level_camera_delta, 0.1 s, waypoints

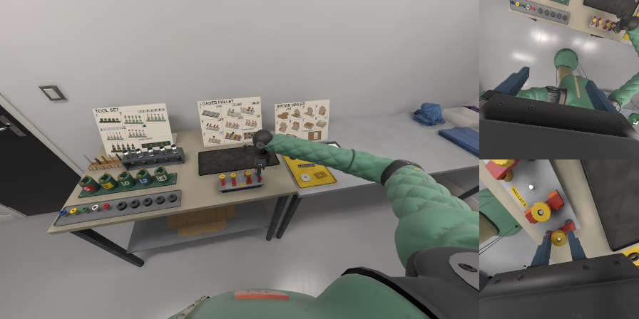R 101 643 551, 0 100 0, 12 0 99, 33. L -320 -131 226, 0 100 0, 98 0 17, 110. Base. Head -10 45. Camera 739, 0 71 70, 100 0 0

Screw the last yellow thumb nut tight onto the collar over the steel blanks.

R500500500500499500506 L500500500500500500500 B500500500 E499499
